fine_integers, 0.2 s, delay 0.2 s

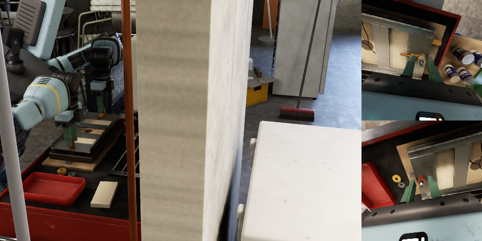R 379 -131 82, 0 1 -100, 0 100 1, 32. L 376 165 82, -1 -1 -100, 0 100 -1, 32. Base. Camera 1052 -1462 798, -20 89 -40, 98 22 1
37851,-13120,8204,-72,31375,126,3158,37586,16469,8219,-36,-31299,141,3157,0,0,0

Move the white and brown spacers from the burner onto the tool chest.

37864,-13124,7864,-71,31439,30,1558,37646,16386,7876,73,-31397,143,1753,3,-1,0
